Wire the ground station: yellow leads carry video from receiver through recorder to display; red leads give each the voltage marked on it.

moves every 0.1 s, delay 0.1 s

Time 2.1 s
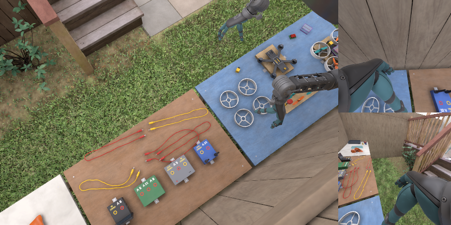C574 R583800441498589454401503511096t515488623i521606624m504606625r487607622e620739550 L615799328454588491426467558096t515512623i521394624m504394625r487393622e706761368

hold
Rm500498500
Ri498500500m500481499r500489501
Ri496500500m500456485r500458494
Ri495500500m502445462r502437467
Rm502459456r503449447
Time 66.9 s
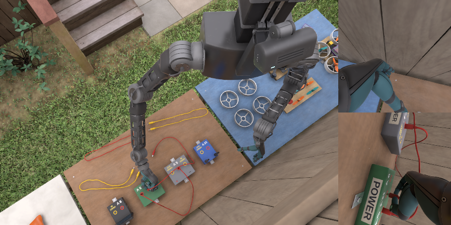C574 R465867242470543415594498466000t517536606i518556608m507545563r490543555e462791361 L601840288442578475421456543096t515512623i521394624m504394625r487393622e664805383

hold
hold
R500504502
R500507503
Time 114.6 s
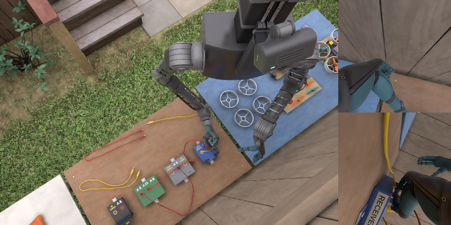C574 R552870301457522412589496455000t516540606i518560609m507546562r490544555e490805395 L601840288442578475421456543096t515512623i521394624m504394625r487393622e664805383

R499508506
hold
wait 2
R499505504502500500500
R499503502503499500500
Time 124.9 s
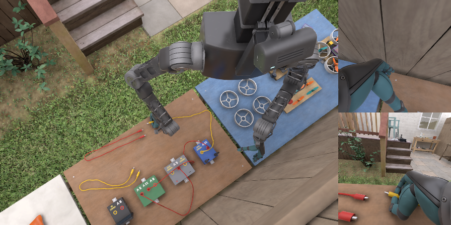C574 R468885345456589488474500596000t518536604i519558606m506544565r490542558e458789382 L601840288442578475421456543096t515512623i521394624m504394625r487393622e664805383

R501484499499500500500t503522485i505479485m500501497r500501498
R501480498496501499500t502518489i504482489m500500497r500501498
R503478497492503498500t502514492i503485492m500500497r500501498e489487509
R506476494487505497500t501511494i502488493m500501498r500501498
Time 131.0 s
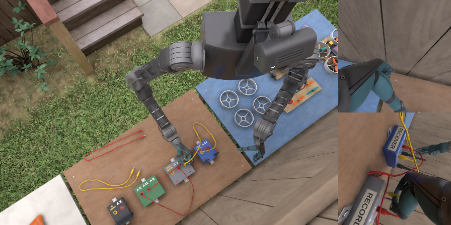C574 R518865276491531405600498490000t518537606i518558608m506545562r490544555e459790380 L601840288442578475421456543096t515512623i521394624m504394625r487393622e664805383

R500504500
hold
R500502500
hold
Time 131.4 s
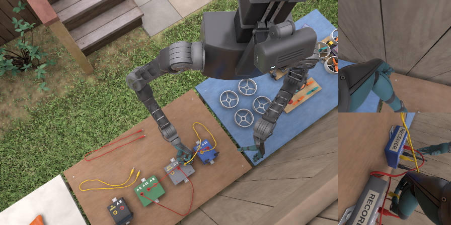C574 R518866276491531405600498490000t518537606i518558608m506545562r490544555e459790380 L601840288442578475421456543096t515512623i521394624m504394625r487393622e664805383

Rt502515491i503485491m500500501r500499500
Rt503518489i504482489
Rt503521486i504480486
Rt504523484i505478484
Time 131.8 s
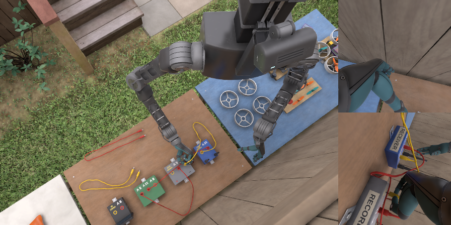C574 R518866276491531405600498490000t517537606i518558608m506545562r490543555e459790380 L601840288442578475421456543096t515512623i521394624m504394625r487393622e664805383

Rt504525482i506476482
Rt505528479i506474479
hold
R500501500
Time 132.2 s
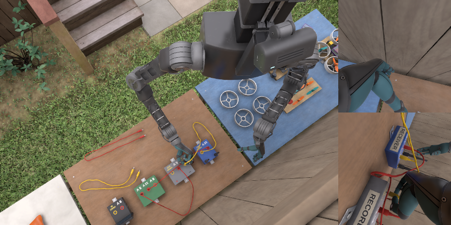C574 R518866276491531405600498490000t517538606i518558608m506545563r490543555e459790380 L601840288442578475421456543096t515512623i521394624m504394625r487393622e664805383

R500503500t505527479
R500505501
R500505502
R500506503
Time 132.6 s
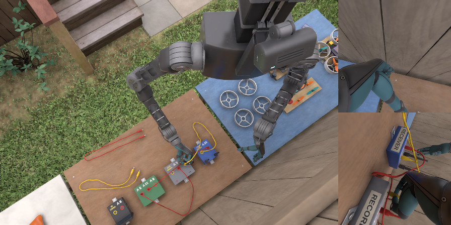C574 R518867276491531405600498490000t517538606i518558608m506545563r490543555e460791379 L601840288442578475421456543096t515512623i521394624m504394625r487393622e664805383

R499508504
R499509504
R499510505
R499509505
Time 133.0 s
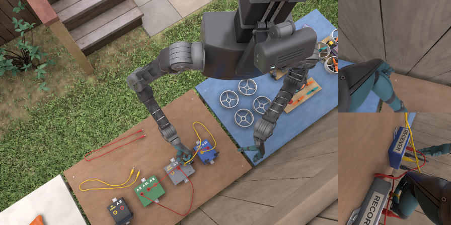C574 R518868276491530405599498490000t517539606i518558608m506545563r490543555e460791379 L601840288442578475421456543096t515512623i521394624m504394625r487393622e664805383

R499508505
R499508505
R499509505
hold
R499508505
hold
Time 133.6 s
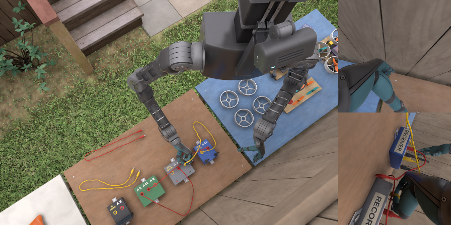C574 R518869276491530405599497490000t515539605i518559608m506545563r490543555e461791379 L601840288442578475421456543096t515512623i521394624m504394625r487393622e664805383

hold
R499505504502500501500
R500503502
R500501501503500501500
R500500500505500500500
R500499500506500500500
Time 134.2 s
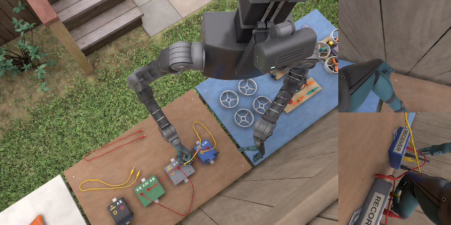C574 R518869276491533406599498490000t516539606i518559608m506545563r490543555e460791379 L601840288442578475421456543096t515512623i521394624m504394625r487393622e664805383

R500499500505500500500
R500499500503500500500t505525481i506474480
R500500500502500500500t504522484i505477483m500500499r500501499
Rt503518488i504480487m500501498
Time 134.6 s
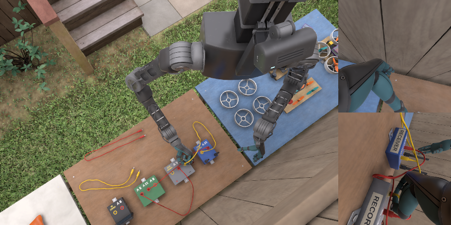C574 R518869276491539408599498490000t517539606i518558608m506545563r490543555e459790379 L601839288442578475421456543096t515512623i521394624m504394625r487393622e664805383

Rt503516490i503482489
Rt504519488i504480487m501500500
Rt504522485i505478484m500499501r500500501
Rt504524482i505475481
Ri505476482
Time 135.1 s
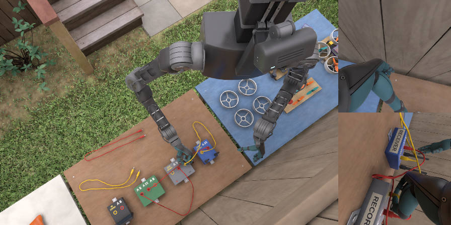C574 R518869276491540409599498490000t517538606i518558608m507545562r490544555e459790379 L601840288442578475421456543096t515512623i521394624m504394625r487393622e664805383

Rt504522485i505478484
Rt503515490i503484489m500500503r500498502 L500496502498502500500
Rt502503497i501496496m500498507r500499505 L500490503495504501500
Rt501493500i499505499m500497509r500498507 L499484505492507502500
R500500501t500491501i499507499m500499508r500500506 L499479506489509502500
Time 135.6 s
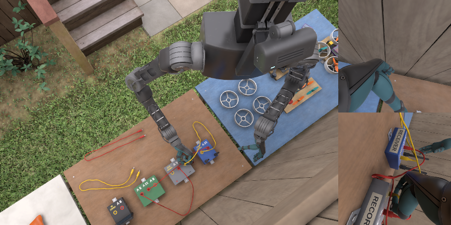C574 R518869276491540409599498490000t518537605i519559608m506544567r490542559e458790378 L601837289440576473424457548096t515512623i521394624m504394625r487393622e666804384

R500499503t500490502i499506500m500501506r500499505 L499475507485512502500
R500499506t500495501r500498504 L500472508481515501500e534479515
R499498511t500499500i499500501 L500474508479516501500e536475516
R498496516r500499501 L499477508478515501500e531475518
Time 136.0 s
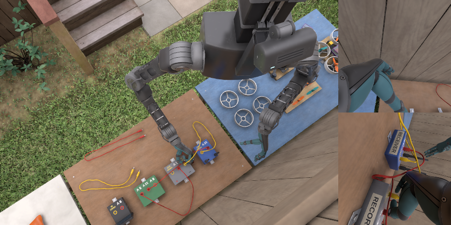C574 R518868278491540409599498490012t518528607i518566607m506544574r490540566e458789380 L600825292433568468436470571096t515512623i521394624m504394625r487393622e677798390

R494491524i500499500 L498480508477514501500e524476521
R491485529500499500500t500501500 L499483509475514500500e517479523
R486477532502496501500 L498486509475513500500
R480469530505492504500 L498487509475512500500
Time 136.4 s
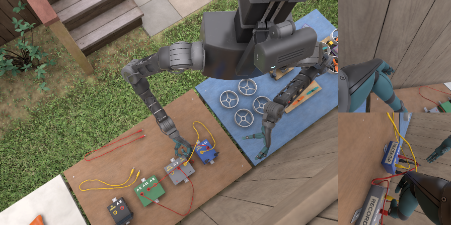C574 R515864289492541409600499491011t518529607i518565608m506544574r490540566e454785387 L600817295426555462453498588096t515512623i521394624m504394625r487393622e688788398

R475465523507488506500 L497488508477510499500
R473466516509484506500 L498490507481507499500
R472469509509483506500 L499490505486505500500
R469472504509483507500 L499492504490503500500
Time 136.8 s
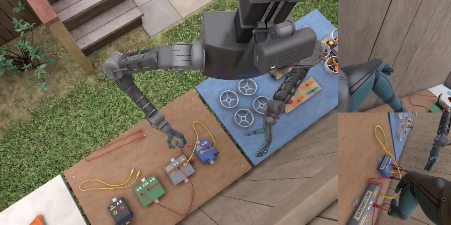C574 R506850298506550414599506511010t518529607i518565608m506544574r490540566e438761383 L599811298421543456465526590096t515512623i521394624m504394625r487393622e682786412

R471477502509484506500 L501494503493502500500
R472481500508485505500 L501497502
R474484500508485504500 L500498501499500500500
R472484499509482505500 L500498500499500500500
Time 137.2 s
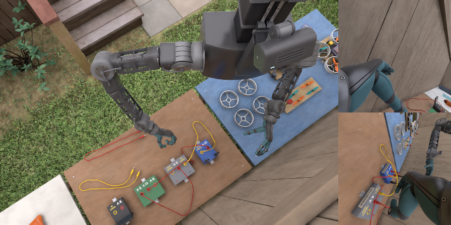C574 R494840299521561424593512535010t518529607i518565608m506544574r490540566e431737371 L599809299420540455467533588096t515512623i521394624m504394625r487393622e674787419

R468483499510479506500
R466484499511478505500
R466486499512477505500
R467486500512477504500
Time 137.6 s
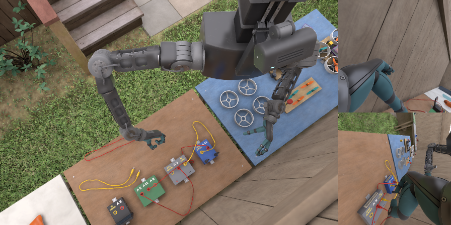C574 R481834300536574443577511563010t518529607i518565608m506544574r490540566e431729370 L599809299420539455467534588096t515512623i521394624m504394625r487393622e673787420

R467486502511478504500
R470486503509481503500
R475487504508485502500
R482489505506489501500
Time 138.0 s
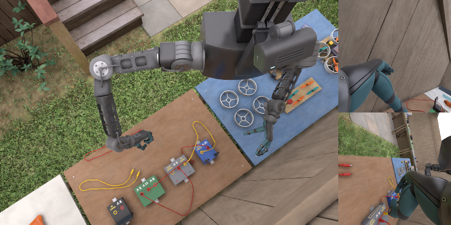C574 R468828303545583467555503584010t518529607i518565608m506544574r490540566e431735369 L599809299420539455467534588096t515512623i521394624m504394625r487393622e673787420

R488491505504493500500
R492493503502496500500
R495496502501498500500
hold
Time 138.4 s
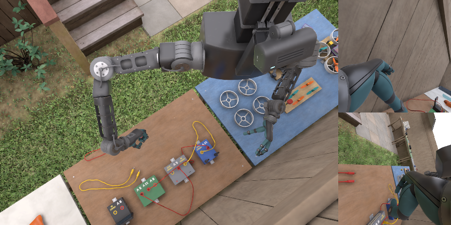C574 R463824305547585476546499589010t518529607i518565608m506544574r490540566e431736368 L599809299420539455467534588096t515512623i521394624m504394625r487393622e673787420

hold
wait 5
B500500501
B501499509
B502497522
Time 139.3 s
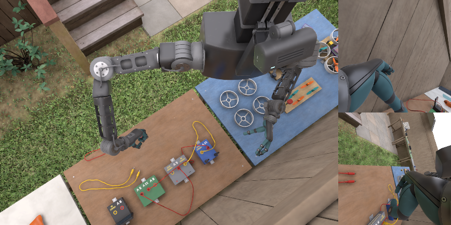C574 R463824305547585476546499589010t518529607i518565608m506544574r490540566e431736368 L599809299420539455467534588096t515512623i521394624m504394625r487393622e673787420

B503495538
R500500500 B505493552
B506491562
B505489569
